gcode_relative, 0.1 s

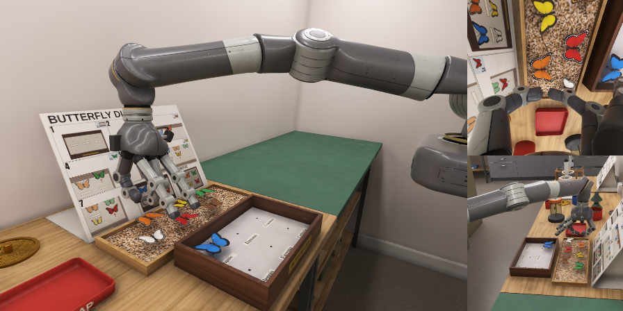R 622 485 889, -8 5 -100, -99 -9 8, 8, tips 0 -16 158, 30 124 157, 0 15 160, -30 124 157. Base. Camera 132 819 1156, 57 -78 -26, -80 -60 5

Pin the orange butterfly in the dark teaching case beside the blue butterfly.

G91 G1 X1.5 Y-0.3 Z-2.2 A-1.0 B1.2 C-0.2 S7.9
